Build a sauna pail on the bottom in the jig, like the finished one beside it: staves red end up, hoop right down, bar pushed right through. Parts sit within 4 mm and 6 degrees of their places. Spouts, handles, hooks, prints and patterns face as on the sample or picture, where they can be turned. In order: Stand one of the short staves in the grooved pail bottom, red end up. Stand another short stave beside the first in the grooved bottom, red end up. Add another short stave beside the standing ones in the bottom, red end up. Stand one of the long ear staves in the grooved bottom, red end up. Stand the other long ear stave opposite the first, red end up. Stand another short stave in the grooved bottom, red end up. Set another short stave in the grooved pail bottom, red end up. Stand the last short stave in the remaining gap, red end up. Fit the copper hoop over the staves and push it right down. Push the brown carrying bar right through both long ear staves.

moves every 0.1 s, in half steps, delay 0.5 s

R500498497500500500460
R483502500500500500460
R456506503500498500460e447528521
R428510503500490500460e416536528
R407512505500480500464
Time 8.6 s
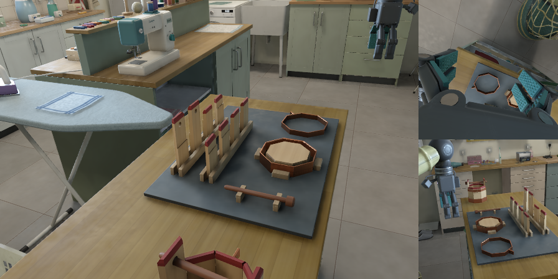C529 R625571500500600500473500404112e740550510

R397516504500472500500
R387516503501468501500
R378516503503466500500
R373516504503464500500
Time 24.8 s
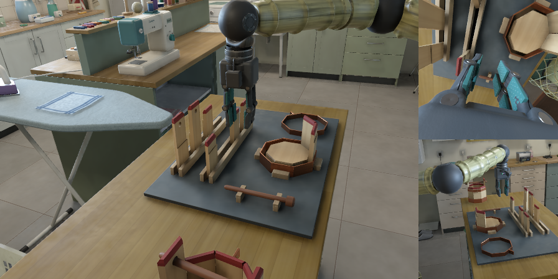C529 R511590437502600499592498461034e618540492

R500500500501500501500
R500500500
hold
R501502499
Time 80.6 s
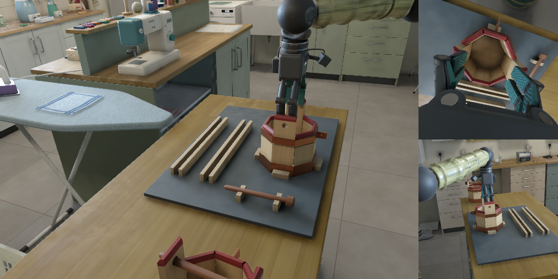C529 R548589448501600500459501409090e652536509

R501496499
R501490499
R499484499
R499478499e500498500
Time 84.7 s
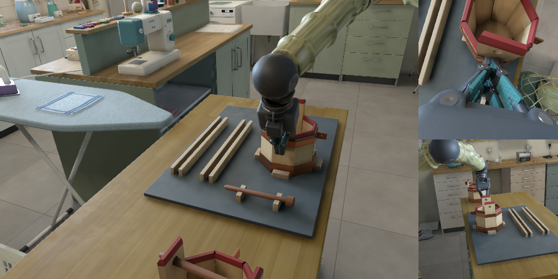C529 R539603427519588543591500459000e613514479

hold
hold
R497494494
R492476485499502499500
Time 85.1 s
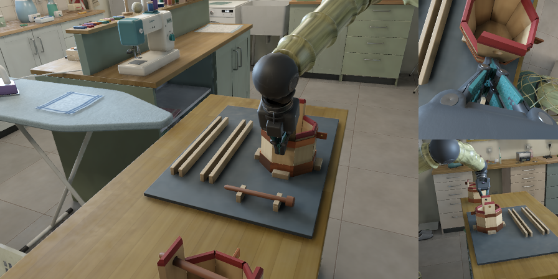C529 R539603427519589542591500459000e614514480

R490460482500506503500e498486490
R492450482499514510500e506486497
R490434485496534519500e517476502
R486418489494554527540e528464505
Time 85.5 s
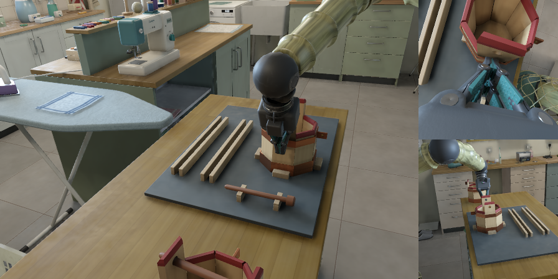C529 R539603428519589542591500459000e614514480

R489414497491568533540e543466516
R499422513490574534540e556472528
R514438535490578531540e569484543
R527456556487580529529e585496556
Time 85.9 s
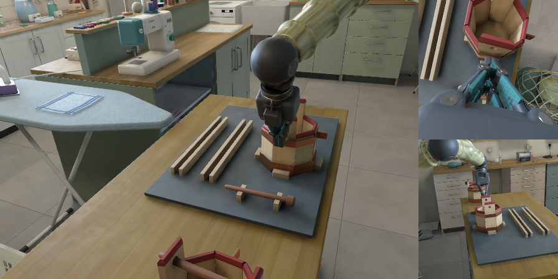C529 R538594424518590539587503452000e614512479

R540478574485580524500e601512568
R549498585484580520500e608526572
R549522582484574517500e601538568
R540542568485566513500e586544557
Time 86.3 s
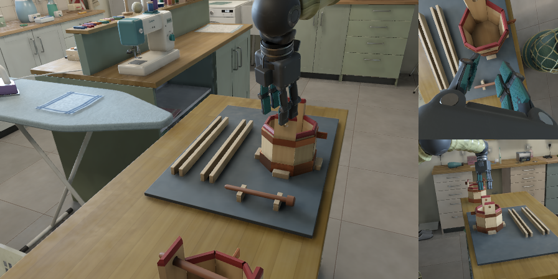C529 R536577425512596525550516415046e623505482

R522550538489548509500e549540535
R505552510493530504500
R497548494497514500500
R497542494500504500515
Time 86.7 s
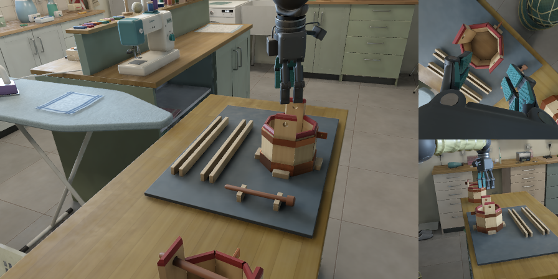C529 R545573442505600509490509401072e643506495

R500528497
R501514499500500500521
R500504497
R498502496500500500510
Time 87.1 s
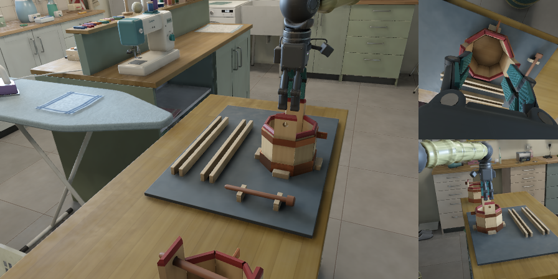C529 R549584449500600500459500409072e655515504

R500506497
R500506500500500500513
R500506500
R501504501
